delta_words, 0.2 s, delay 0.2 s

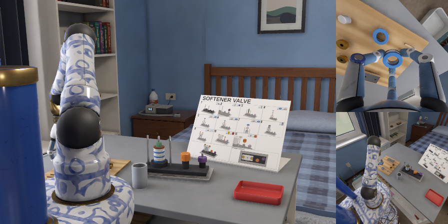R -410 435 1340, 1 100 0, -95 1 31, 38, tips 0 -26 146, 25 14 146, -23 14 146. Base. Camera 510, 0 19 98, 100 2 0

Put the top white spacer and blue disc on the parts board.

R left 47 down 20 near 5 ccw 3 close 15t500507497i490494496m510494496
